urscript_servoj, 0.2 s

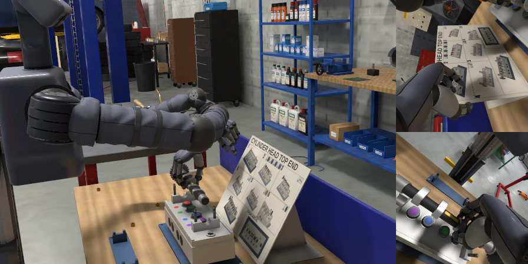R joints 76 3 -87 66 111 -103 -114, 441 29 965, -1 0 -100, -100 -1 1, 23, tips 16 25 124, 21 66 126, 4 61 125, -12 60 122, -28 61 110. L joints 47 33 -31 84 74 -72 -66, 640 179 1003, 39 -3 -92, -12 99 -8, 25, tips 15 -19 124, 16 -75 126, 6 -43 74, -10 -40 66, -22 -40 59. Torso joints 759. Base. Camera 53 -1274 1452, 30 92 -23, 95 -32 -5
servoj([1.3342, 0.0517, -1.5226, 1.1587, 1.9323, -1.8047, -1.9924]) # right
rq_move(194) # right
set_thumb([0.016, 0.025, 0.124]) # right
set_index([0.021, 0.066, 0.126]) # right
set_middle([0.004, 0.061, 0.125]) # right
set_ring([-0.012, 0.060, 0.122]) # right
set_little([-0.028, 0.061, 0.110]) # right
servoj([0.8186, 0.5723, -0.5461, 1.4617, 1.2926, -1.2549, -1.1449]) # left
rq_move(189) # left
set_thumb([0.015, -0.019, 0.124]) # left
set_index([0.016, -0.075, 0.126]) # left
set_middle([0.006, -0.043, 0.074]) # left
set_ring([-0.010, -0.040, 0.066]) # left
set_little([-0.022, -0.040, 0.059]) # left
set_torso([0.759])
set_base([0.000, 0.000, 0.0000])

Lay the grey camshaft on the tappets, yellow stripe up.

servoj([1.3239, 0.0416, -1.5267, 1.1426, 1.9268, -1.8132, -2.0149]) # right
rq_move(233) # right
set_thumb([0.013, 0.049, 0.116]) # right
set_index([0.020, 0.050, 0.121]) # right
set_middle([0.005, 0.057, 0.124]) # right
set_ring([-0.012, 0.055, 0.120]) # right
set_little([-0.027, 0.059, 0.108]) # right
servoj([0.8164, 0.5740, -0.5457, 1.4673, 1.2918, -1.2545, -1.1421]) # left
set_middle([0.006, -0.044, 0.073]) # left
set_ring([-0.010, -0.040, 0.065]) # left
set_base([0.000, 0.000, 0.0002])
